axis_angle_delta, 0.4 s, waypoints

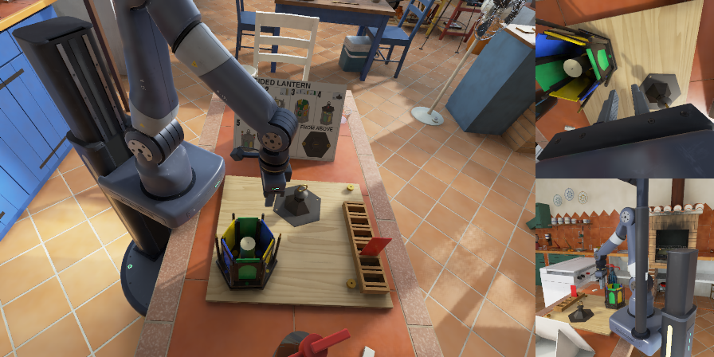R 378 38 198, 0 -1 -100, -56 83 0, 26. Base. Camera 521 -353 748, -24 61 -75, 89 45 8

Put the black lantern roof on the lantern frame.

position: 5.4 15.1 -4.5; rotation: 0.03 -0.01 1.00 11.5
